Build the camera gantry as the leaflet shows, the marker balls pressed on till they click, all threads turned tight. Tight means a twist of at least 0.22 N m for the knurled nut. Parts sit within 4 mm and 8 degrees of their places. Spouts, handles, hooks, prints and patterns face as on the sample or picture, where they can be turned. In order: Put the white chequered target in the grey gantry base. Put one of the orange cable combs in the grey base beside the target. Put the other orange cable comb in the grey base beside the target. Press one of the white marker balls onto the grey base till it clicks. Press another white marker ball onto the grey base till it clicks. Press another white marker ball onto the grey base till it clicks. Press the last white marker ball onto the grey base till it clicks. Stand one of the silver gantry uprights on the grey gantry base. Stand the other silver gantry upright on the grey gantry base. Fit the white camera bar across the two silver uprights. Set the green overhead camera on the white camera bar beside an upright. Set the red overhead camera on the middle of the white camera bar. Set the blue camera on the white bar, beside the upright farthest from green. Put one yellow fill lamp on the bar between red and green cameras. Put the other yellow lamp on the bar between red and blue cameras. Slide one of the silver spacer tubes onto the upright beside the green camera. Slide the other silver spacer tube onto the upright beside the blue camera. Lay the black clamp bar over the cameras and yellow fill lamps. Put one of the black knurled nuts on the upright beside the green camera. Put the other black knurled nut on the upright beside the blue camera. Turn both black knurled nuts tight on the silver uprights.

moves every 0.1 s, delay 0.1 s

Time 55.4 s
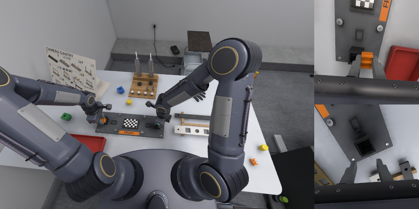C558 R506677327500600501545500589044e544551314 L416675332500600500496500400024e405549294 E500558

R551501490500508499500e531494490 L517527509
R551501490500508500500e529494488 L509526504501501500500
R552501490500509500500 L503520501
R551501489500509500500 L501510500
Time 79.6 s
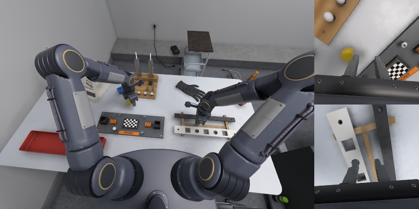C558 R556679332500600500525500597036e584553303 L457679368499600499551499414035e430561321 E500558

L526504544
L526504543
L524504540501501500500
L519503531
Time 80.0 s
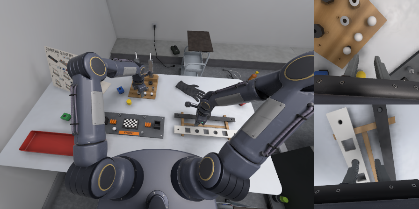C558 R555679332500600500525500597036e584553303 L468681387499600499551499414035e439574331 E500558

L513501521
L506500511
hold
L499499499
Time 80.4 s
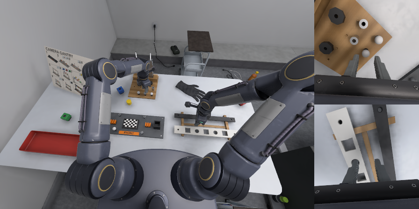C558 R555679332500600500525500597036e584553303 L473682395499600499550500413035e444582335 E500558

hold
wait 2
L498499499
L498500500
hold
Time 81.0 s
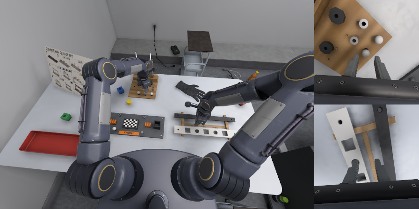C558 R555679332500600500525500597036e584553303 L473682395499600499550500413035e444582335 E500558

hold
hold
L499506499
L499513499500500499500
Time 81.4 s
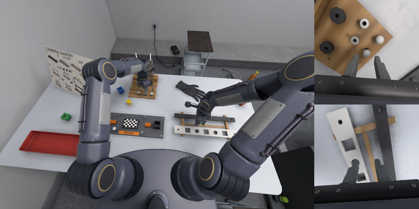C558 R555679332500600500525500597036e584553303 L473682395499600500550500413035e444582335 E500558

L499518499
L500519499
L500517498
L500513499
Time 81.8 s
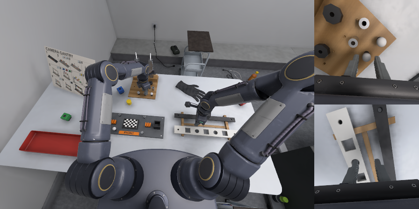C558 R555679332500600500525500597036e584553303 L473689395500600499550499413035e445587337 E500558

L499507499
hold
hold
hold
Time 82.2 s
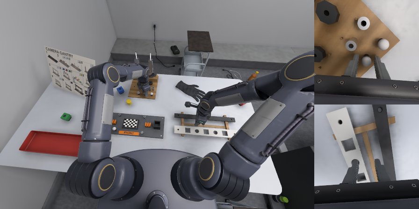C558 R555679332500600500525500597036e584553303 L473693395500600499550499413035e445589337 E500558

L500499499500500499475
hold
hold
hold
hold
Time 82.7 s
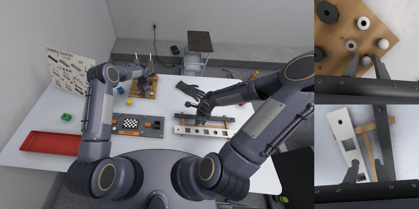C558 R555679332500600500525500597036e584553303 L473693395501600499550499413035e444589337 E500558

hold
hold
hold
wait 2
L500489497
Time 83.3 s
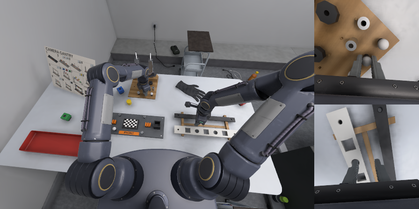C558 R555679332500600500525500597036e584553303 L473693395501600499550499413020e444589337 E500558

L500478493
L500472481501500501500
L500472468
L501477457
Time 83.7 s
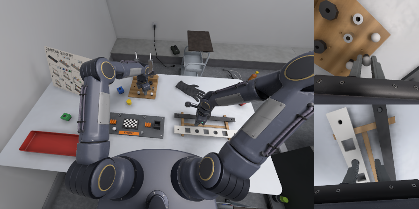C558 R555679332500600500525500597036e584553302 L473684390500600501550500413020e443581334 E500558

L501485451
L501493450
L501497449
L502499448
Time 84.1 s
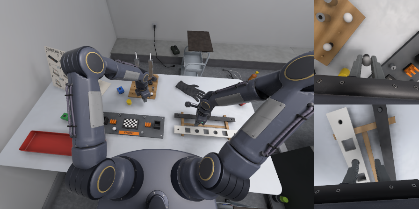C558 R555679332500600500525500597036e584553303 L474679369500600501550501413020e441565326 E500558

L501499449
L501500457500499500500
L500502468
L501508480
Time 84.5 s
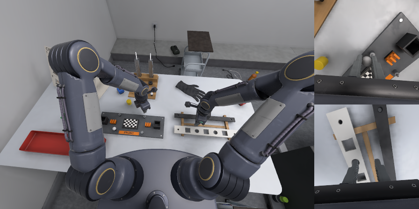C558 R555679332500600500525500597036e584553303 L474679350500600501551501414020e443556319 E500558

L500512492
L500508498
L499502499
hold
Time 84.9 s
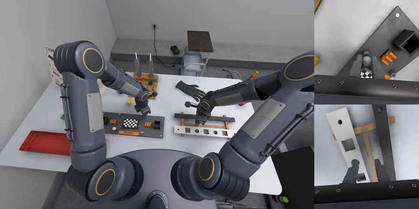C558 R555679332500600500525500597036e584553303 L475683346500600500551500414020e446556319 E500558

hold
L500500500
L500502499
L500504499499500500500
L500505499
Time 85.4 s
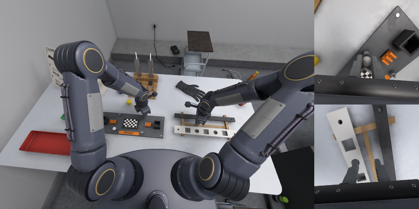C558 R555679332500600500525500597036e584553303 L474683346500600501551501414020e446556319 E500558

L500505499
L499505499
L499505499
L499506499
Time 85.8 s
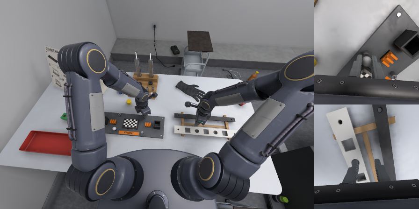C558 R555679332500600500525500597036e584553303 L475685346500600500551500414020e446558321 E500558

L500506499
L500505499
L500505499
L500508499
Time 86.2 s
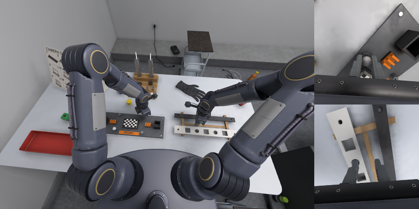C558 R555679332500600500525500597036e584553303 L475687346500600500551500414020e447560322 E500558

L500510499
L500500500
L500500499
hold
